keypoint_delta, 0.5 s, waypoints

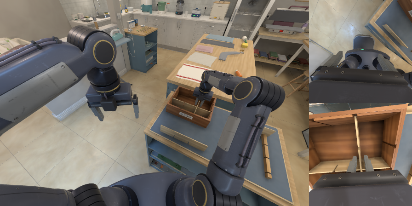R 308 577 531, 0 100 0, 87 0 -50, 22. L -122 311 232, 0 100 0, 100 0 9, 110. Base. Camera 666, 0 73 68, 100 0 0

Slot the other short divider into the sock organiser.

R569445463480501490518501514 L500500500500500499500500499 B500500500
